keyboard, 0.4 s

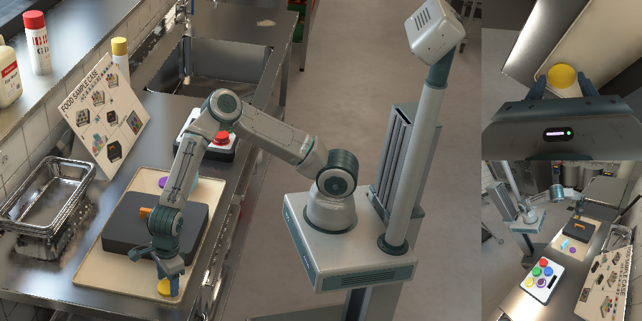R -147 1190 1073, -1 100 0, -54 0 84, 63. Base. Camera 1217, 2 58 81, 100 -4 0

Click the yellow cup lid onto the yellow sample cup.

> f8 x40
